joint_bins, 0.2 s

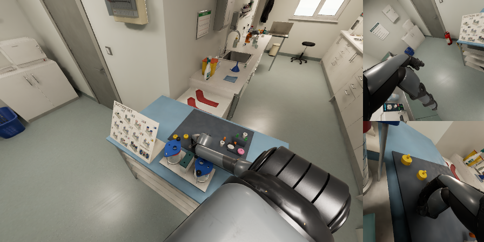R joints -4 36 -18 74 5 -33 52, 487 -464 25, 0 0 -100, 90 -43 0, 25, tips 16 24 124, 25 66 125, 6 66 125, -13 40 67. L joints -24 71 65 127 90 -97 16, 371 482 601, 0 0 -100, -100 0 0, 96, tips 17 13 122, 29 -106 123, 6 -107 125, -18 -107 121. Torso joints 928. Base. Head -38 45. Camera 114 -50 825, 56 -44 -71, -62 -79 0

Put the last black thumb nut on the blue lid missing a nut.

128 128 128 128 128 128 128 17 127 130 128 128 125 128 128 124 128 128 128 128 128 128 128 128 128 128 128 255 128 128 128 128 128 128 128 128 128 128 128 128 128 128 128 128 128 128
